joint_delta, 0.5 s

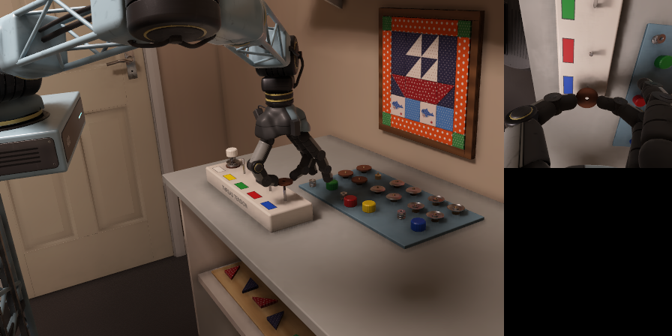R joints 53 76 75 122 -85 70 49, 602 17 94, 0 0 -100, 96 29 0, 31, tips 0 -30 158, 30 95 176, 0 24 160, -30 95 176. Torso joints 575. Base. Camera 351 -1066 541, 15 93 -35, 98 -19 -8

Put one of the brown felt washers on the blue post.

R499501496500496497502485t500506498i500500500m500491496r500500500 B500500500
